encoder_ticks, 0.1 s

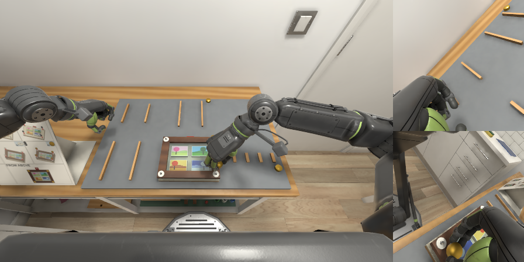R joints 72 47 -84 122 102 -64 -47, 300 -75 103, 0 -1 -100, -43 90 -1, 18, tips 15 29 124, 24 61 125, 7 63 125, -10 42 56, -22 42 51. L joints 79 83 -85 121 68 -52 30, 439 326 135, -1 0 -100, -97 25 1, 14, tips 17 -26 106, 17 -67 108, 6 -44 74, -10 -40 66, -21 -39 60. Torso joints 431. Base. Head 0 54. Camera 95 1 570, 59 0 -81, 0 -100 0
2873,2588,1093,3441,3214,1322,1513,18,15,29,124,24,61,125,7,63,125,-10,42,56,-22,42,51,2943,2988,1077,3420,2821,1457,2391,14,17,-26,106,17,-67,108,6,-44,74,-10,-40,66,-21,-39,60,431,0,0,2048,2046,2662

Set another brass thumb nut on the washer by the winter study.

2852,2579,1083,3454,3210,1318,1480,3,17,43,120,23,54,123,6,55,122,-10,41,57,-21,41,52,2943,2987,1078,3419,2821,1457,2391,14,17,-26,106,17,-67,108,6,-44,74,-10,-40,66,-21,-39,60,430,0,0,2048,2048,2662
